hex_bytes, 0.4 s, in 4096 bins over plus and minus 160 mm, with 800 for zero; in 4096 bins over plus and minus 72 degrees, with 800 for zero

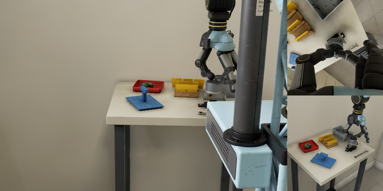R 249 467 1590, 0 100 0, 74 0 -67, 3, tips 0 -15 158, 30 94 176, 0 11 160, -30 95 177. Camera 1426, 0 31 95, 100 -1 0

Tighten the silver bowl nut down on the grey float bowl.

80D7FE7FD7FD80044CF048007DE80080088C7C18008317FF80088E7B2
